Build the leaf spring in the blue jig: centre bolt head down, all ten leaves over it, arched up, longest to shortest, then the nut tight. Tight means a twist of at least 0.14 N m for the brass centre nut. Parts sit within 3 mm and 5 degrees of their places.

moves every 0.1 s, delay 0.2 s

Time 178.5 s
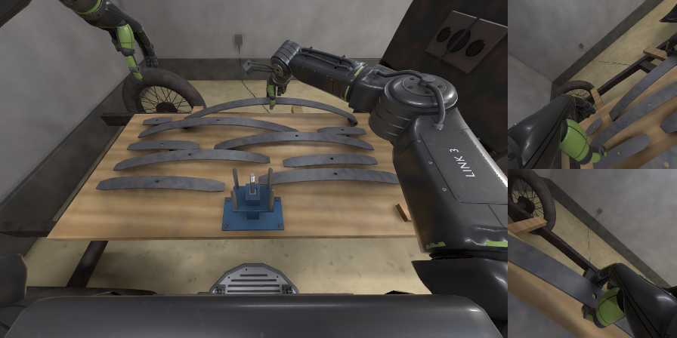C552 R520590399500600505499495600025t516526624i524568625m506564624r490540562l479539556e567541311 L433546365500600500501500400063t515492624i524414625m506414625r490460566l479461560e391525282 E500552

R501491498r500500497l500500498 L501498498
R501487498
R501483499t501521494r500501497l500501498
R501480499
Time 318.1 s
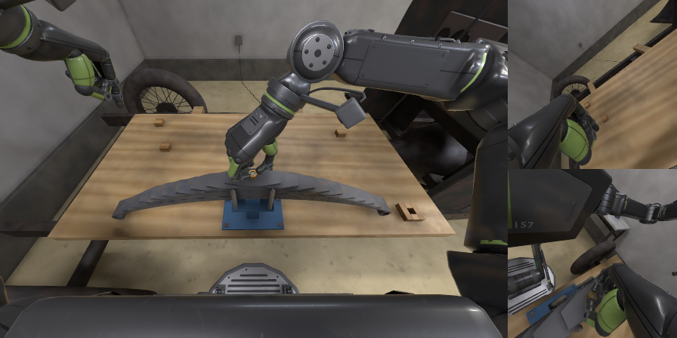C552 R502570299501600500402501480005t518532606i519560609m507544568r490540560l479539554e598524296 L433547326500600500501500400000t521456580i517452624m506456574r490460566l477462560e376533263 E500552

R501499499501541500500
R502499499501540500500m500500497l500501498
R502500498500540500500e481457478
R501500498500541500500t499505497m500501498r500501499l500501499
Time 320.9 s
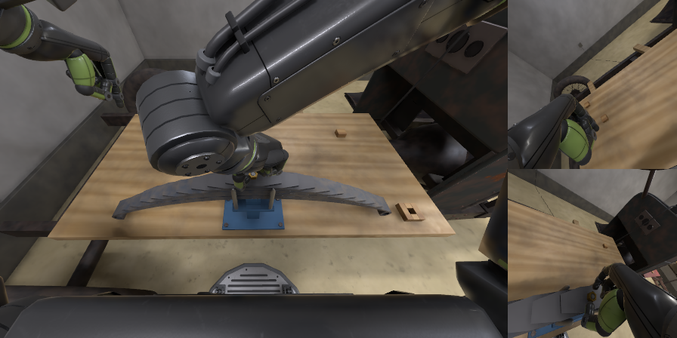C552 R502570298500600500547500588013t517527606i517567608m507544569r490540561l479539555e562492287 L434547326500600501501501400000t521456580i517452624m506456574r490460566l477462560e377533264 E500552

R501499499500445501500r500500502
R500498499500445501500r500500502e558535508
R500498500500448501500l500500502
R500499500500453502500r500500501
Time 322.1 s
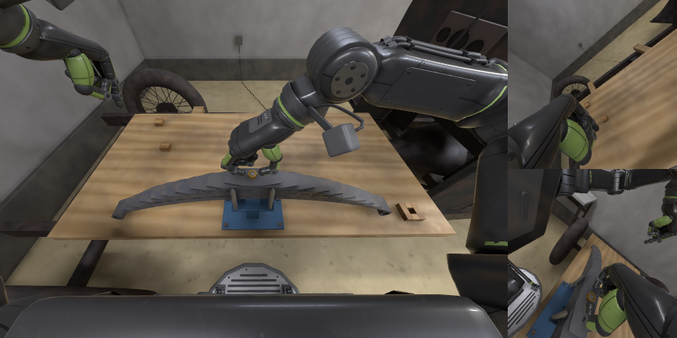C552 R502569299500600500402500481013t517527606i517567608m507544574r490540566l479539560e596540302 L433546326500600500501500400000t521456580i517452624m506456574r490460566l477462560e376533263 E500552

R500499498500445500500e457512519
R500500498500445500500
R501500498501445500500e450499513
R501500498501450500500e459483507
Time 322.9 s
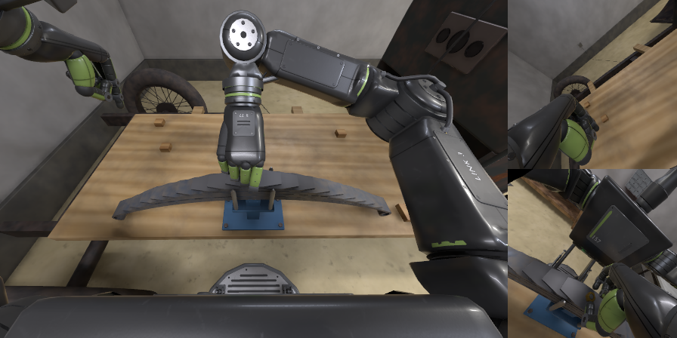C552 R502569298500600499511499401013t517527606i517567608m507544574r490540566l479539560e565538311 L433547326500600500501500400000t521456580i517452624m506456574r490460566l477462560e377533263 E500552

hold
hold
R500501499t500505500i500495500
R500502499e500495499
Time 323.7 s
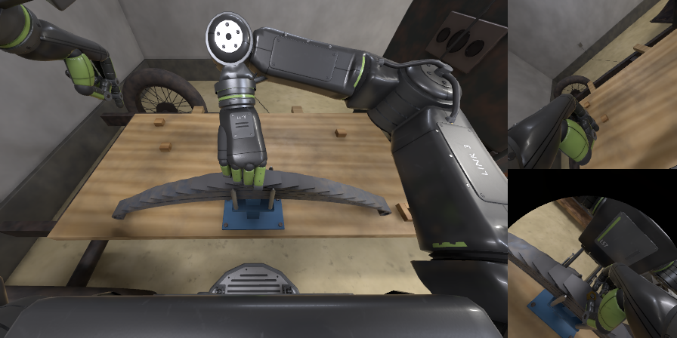C552 R502570298500600500517500401006t517531606i518561608m507544574r490540566l479539560e565536311 L433546326500600500501500400000t521456580i517452624m506456574r490460566l477462560e377533263 E500552

R501499499500512500500t501501499i501498498l500500499
R501500500500525500500t501506498i501495497m500500497r500500497l500500498
R501500501500539500500t501508497i502493496l501500497e534495493
R501499501500550500500i501493496m500500497r500500497
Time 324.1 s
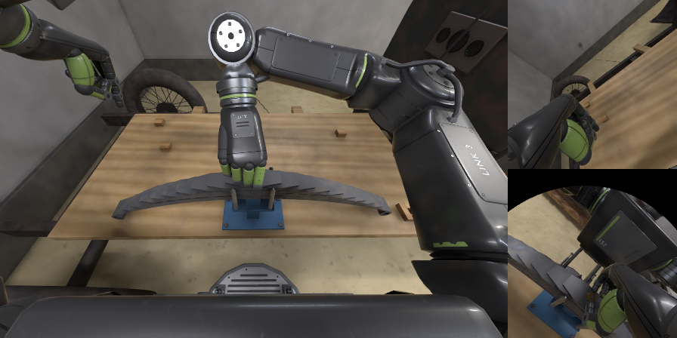C552 R502570298500600500499500400006t518531606i518560608m507544573r490540565l479539559e569537311 L433546326500600501501501400000t521456580i517452624m506456574r490460566l477462560e377533263 E500552

R502499500500555500500t500507498i501491496m500500497r500500497l501501497
R502499500500556500500t500506498m500500497r500500497e548487479
R501499500500556500500m500500497r500500497l500500498
R501500500500556500500m500500497r500500497l500500498e537474472
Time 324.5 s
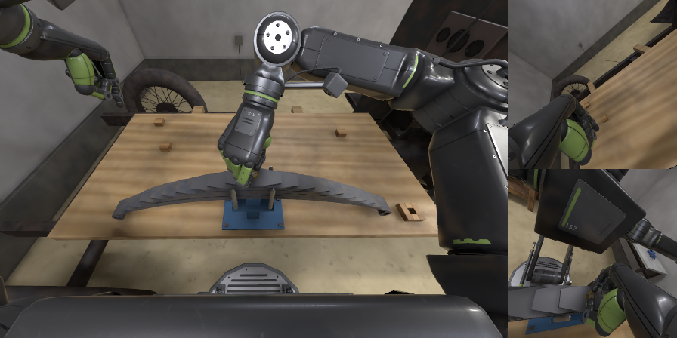C552 R502570298501600500435500424005t518532606i518560608m507544569r490540562l479540556e588532304 L433546326500600500501500400000t521456580i517452624m506456574r490460566l477462560e376533263 E500552

R501500500500551501500
R501500499500545501500m500500497r500501497l500501498
R502500499500542500500e506461474
R502500499500541500500
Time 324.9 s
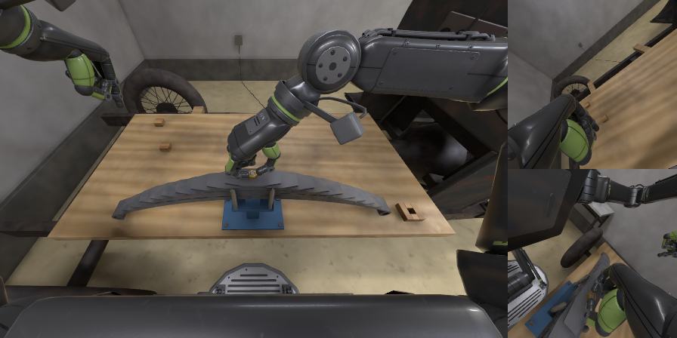C552 R501570299501600500400501493005t518532606i518560609m507544566r490540559l479540553e600520293 L433547326500600501501501400000t521456580i517452624m506456574r490460566l477462560e376533263 E500552

R501500498500541500500m500501498r499501499l500501499
R501500498500540500500
R501500499500541500500
R501500499500543499500r500502499
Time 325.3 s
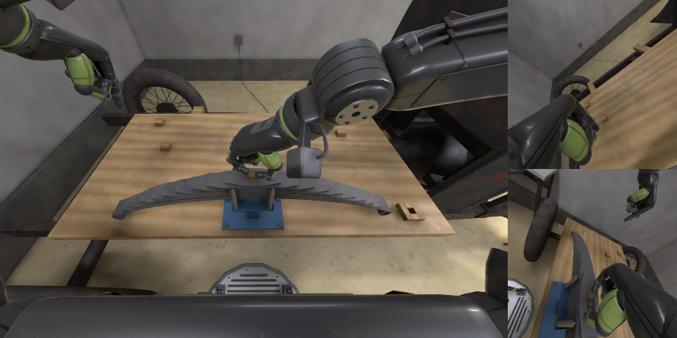C552 R502570299500600500415500553005t518532606i518560609m507544563r490542557l478541552e595502283 L433546326500600500501500400000t521456580i517452624m506456574r490460566l477462560e376533263 E500552

R501501499500548499500e450462485
R501501499500553499500
R501501499500556499500e440480496
R501501499500557499500i502490494e442492503
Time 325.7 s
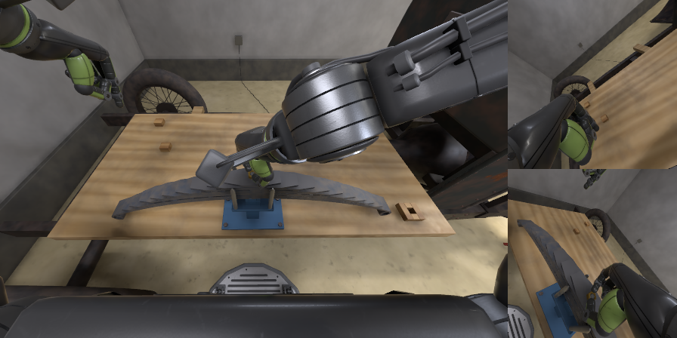C552 R502570299500600500478500598005t518532606i518560609m507545563r490543556l478541551e576486277 L433546326500600501501501400000t521456580i517452624m506456574r490460566l477462560e376533264 E500552

R501501499500556499500
R501501499500555499500e450500501
R501501499500546499500e467512515
R501501499499533499500e483520526
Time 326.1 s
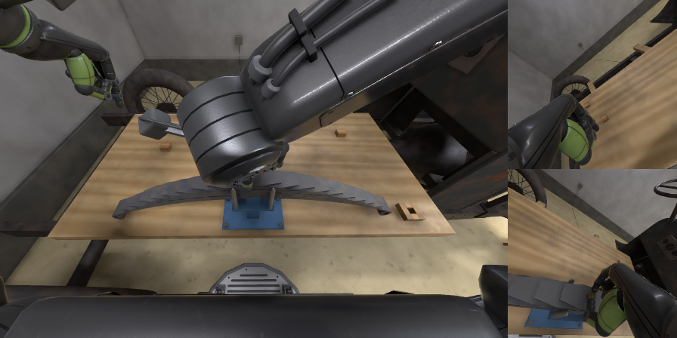C552 R502570299500600501559500581005t518532606i518560609m507545563r490543556l478541551e553484277 L433546326500600501501501400000t521456580i517452624m506456574r490460566l477462560e377533264 E500552

R501501499499519500500e492515520
hold
hold
hold
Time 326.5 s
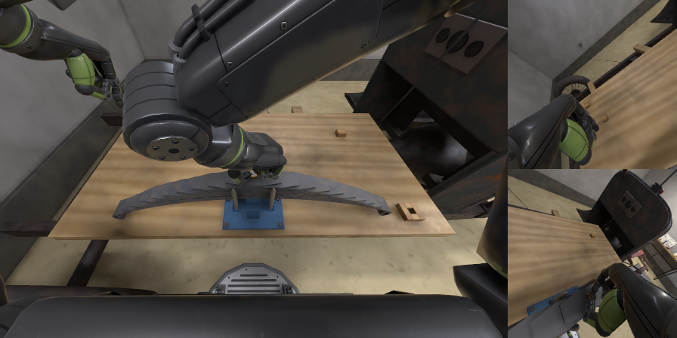C552 R502570298500600501581499558005t518532606i518560609m507545563r490543556l478541551e549489283 L434547326500600501501501400000t521456580i517452624m506456574r490460566l477462560e377533264 E500552

R500501499498497500500t500504498i502492496e501505505
R500501499498495500500t500502499i501497498e503507508
R501500500499494500500t500499500i500501500
R501500499499493500500t500496501i499503500
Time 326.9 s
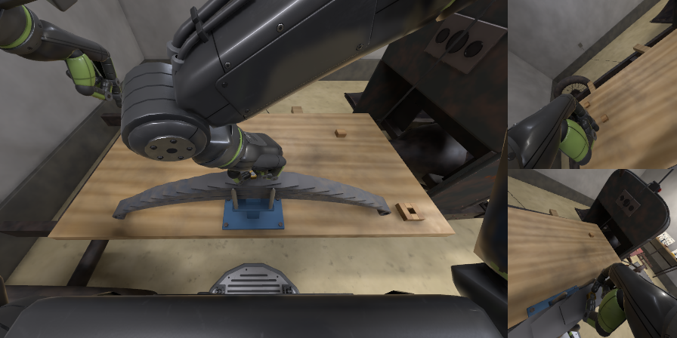C552 R502570298500600501579500561005t518532606i518560609m507545563r490543556l478541551e550490285 L433546326500600501501501400000t521456580i517452624m506456574r490460566l477462560e377533264 E500552

R501500499499485500500t500494501i499506500
R500500499499475500500t499494500i499507500m500499505r500500503l500499503
R500499499499462500500t499498499i499504499m500498507r500498506e528510512
R501498499499451501500i500501499m500498508r500496505l501497504
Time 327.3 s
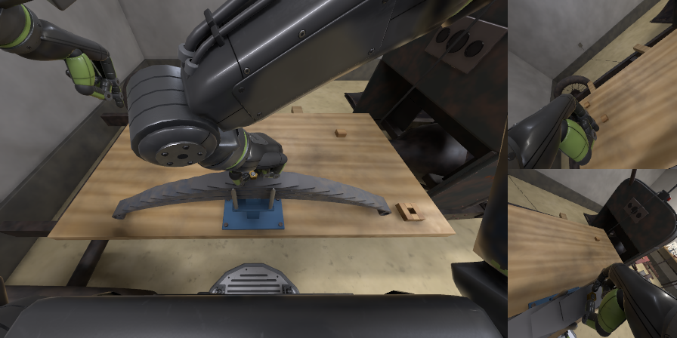C552 R502570298500600500567500574012t518528607i518564608m507545563r490543556l478541551e554491286 L434547326500600501501501400000t521456580i517452624m506456574r490460566l477462560e377533263 E500552

R502498500500446501500m500500506r500498505l501499504
R501498500500446501500t500501500m500501504r500501503l500499504
R500499499500446501500r500501503e557531507
R500499499500446501500m500500502r500500502l500500502
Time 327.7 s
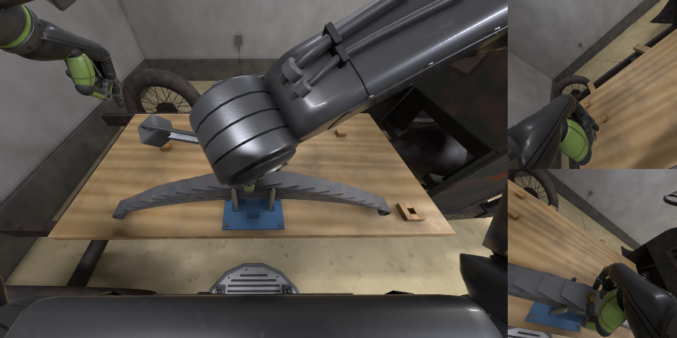C552 R502569299500600500489500599013t517527606i517567608m507543573r490541563l479539557e576500292 L433547326500600501501501400000t521456580i517452624m506456574r490460566l477462560e376533263 E500552

R500499499500449501500
R501499500500453501500r500499501
R501498500500455501500e527533501
R500498500500457501500
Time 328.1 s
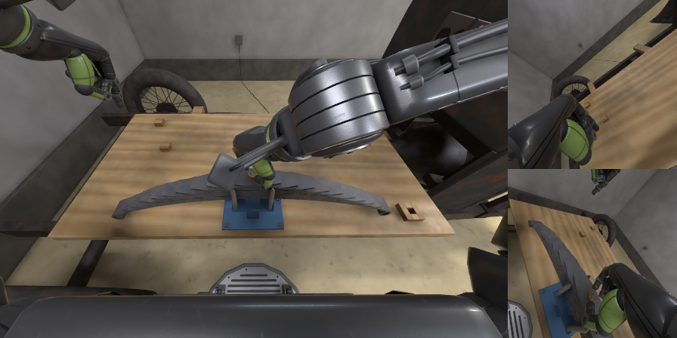C552 R502570299501600500428500570013t517527606i517567608m507543574r490541565l478539559e596516294 L433546326500600501501501400000t521456580i517452624m506456574r490460566l477462560e376533263 E500552

R500499500500457502500e507536510
R500500500499456501500
R501499500500455500500
R500499499500452500500
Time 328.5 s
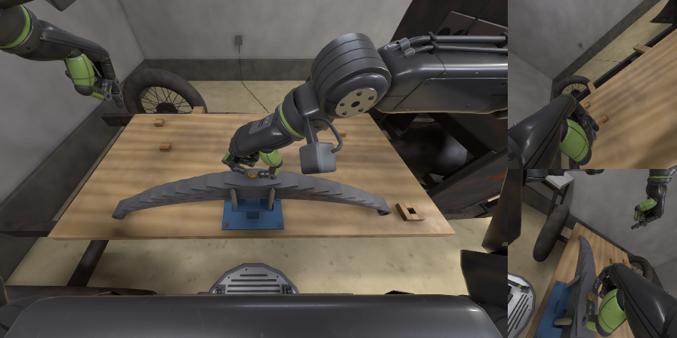C552 R502570299500600500401500511013t517527606i517567608m507543574r490540566l478539559e600531298 L433547326500600501501501400000t521456580i517452624m506456574r490460566l477462560e376533263 E500552

R500500498500448501500
R500500498500446501500e462517521
R501500498501445500500
R501499498501445500500
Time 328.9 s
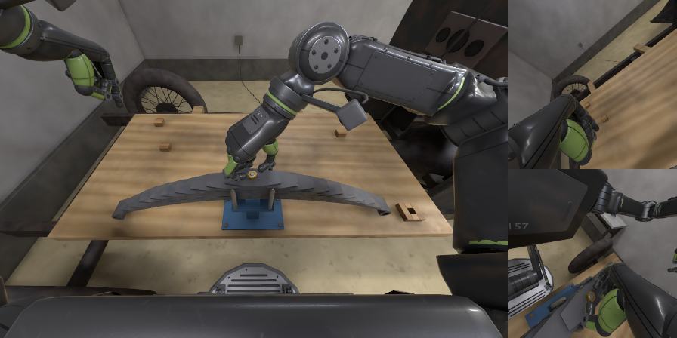C552 R502570298500600499427499431013t517527606i517567608m507543574r490540566l478539559e587542306 L433547326500600500501500400000t521456580i517452624m506456574r490460566l477462560e376533263 E500552

R501500498501446500500e452499512
R501500498501454500500e461485506
R501499498501465499500e474478501
R501499499501479499500
